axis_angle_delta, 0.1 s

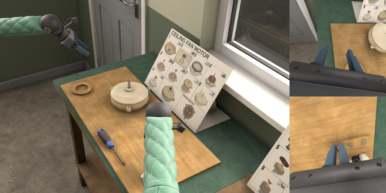R 707 -245 40, -1 0 -100, 0 -100 0, 10. L 720 436 158, 66 -21 -72, -30 -95 0, 50. Base. Camera 259 -941 936, 40 70 -60, 87 -50 0

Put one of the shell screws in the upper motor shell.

right position: 0.1 0.3 2.7; rotation: 0.65 -0.75 0.09 0.1; gripper: 0.0
left position: 0.0 0.0 0.0
base: 0.0 0.0 0.0
